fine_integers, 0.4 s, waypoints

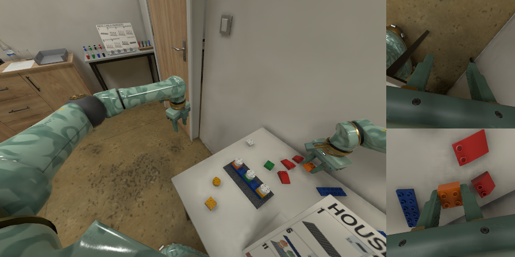R 582 -353 806, 1 -1 -100, 88 48 0, 31. L 588 235 853, 1 0 -100, 94 -34 1, 52. Base. Camera 173 26 1302, 66 23 -71, 32 -95 0
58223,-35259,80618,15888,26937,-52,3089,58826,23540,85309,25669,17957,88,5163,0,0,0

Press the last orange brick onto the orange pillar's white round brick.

55321,-24758,84366,21555,22767,15,0,58849,23575,85277,25667,17957,88,5163,3,8,0
